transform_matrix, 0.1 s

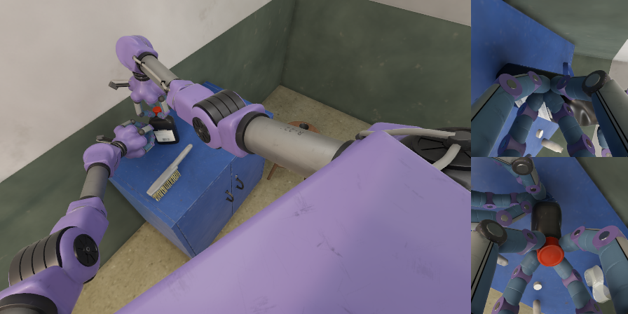R 809 -172 191, 14 -1 -99, 32 -95 5, 26, tips 0 -21 174, 22 9 174, -6 25 175, -23 -5 174. L 815 -114 110, 58 -68 -45, 74 22 63, 9, tips 0 14 177, 12 1 179, 6 -14 179, -4 -3 174. Camera 76 -41 840, 47 -33 -82, -57 -82 0
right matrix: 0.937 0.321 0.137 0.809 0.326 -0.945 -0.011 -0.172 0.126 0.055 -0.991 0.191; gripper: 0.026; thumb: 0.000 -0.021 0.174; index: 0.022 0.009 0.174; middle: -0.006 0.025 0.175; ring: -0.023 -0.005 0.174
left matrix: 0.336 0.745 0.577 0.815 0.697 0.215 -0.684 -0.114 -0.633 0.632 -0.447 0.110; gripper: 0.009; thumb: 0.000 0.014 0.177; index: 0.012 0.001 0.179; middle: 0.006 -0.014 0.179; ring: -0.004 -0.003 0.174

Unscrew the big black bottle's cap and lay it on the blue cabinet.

right matrix: 0.838 0.531 0.123 0.799 0.535 -0.845 -0.002 -0.168 0.103 0.067 -0.992 0.163; gripper: 0.010; thumb: 0.000 -0.002 0.163; index: -0.008 0.000 0.154; middle: 0.000 -0.008 0.155; ring: 0.008 0.000 0.155
left matrix: 0.334 0.746 0.576 0.818 0.697 0.216 -0.683 -0.123 -0.634 0.630 -0.448 0.111; gripper: 0.000; thumb: 0.000 0.013 0.176; index: 0.008 -0.001 0.177; middle: 0.005 -0.009 0.176; ring: -0.008 -0.002 0.176
